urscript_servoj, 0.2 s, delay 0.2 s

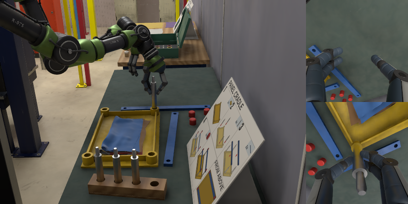R joints -46 43 49 -35 -78 -111, 574 212 123, -5 0 -100, -94 34 5, 11, tips 0 -15 145, 12 14 147, -12 13 146. L joints 26 6 108 -19 -79 -152, 490 456 132, 0 -1 -100, 56 83 -1, 60, tips 0 39 145, 12 -38 146, -12 -38 147. Torso joints 717. Base. Camera 671 -1145 668, -7 91 -40, 100 6 -4
servoj([-0.8062, 0.7569, 0.8626, -0.6060, -1.3665, -1.9460]) # right
rq_move(233) # right
set_thumb([0.000, -0.015, 0.145]) # right
set_index([0.012, 0.014, 0.147]) # right
set_middle([-0.012, 0.013, 0.146]) # right
servoj([0.4471, 0.1134, 1.8819, -0.3317, -1.3803, -2.6575]) # left
rq_move(133) # left
set_thumb([0.000, 0.039, 0.145]) # left
set_index([0.012, -0.038, 0.146]) # left
set_middle([-0.012, -0.038, 0.147]) # left
set_torso([0.717])
set_base([0.000, 0.000, 0.0000])

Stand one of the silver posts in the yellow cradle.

servoj([-0.8060, 0.7618, 0.8253, -0.6103, -1.3396, -1.9275]) # right
rq_move(255) # right
set_thumb([0.000, -0.001, 0.140]) # right
set_index([0.012, -0.001, 0.140]) # right
set_middle([-0.012, 0.002, 0.142]) # right
rq_move(132) # left
set_thumb([0.000, 0.040, 0.146]) # left
set_index([0.012, -0.039, 0.146]) # left
set_middle([-0.012, -0.039, 0.147]) # left
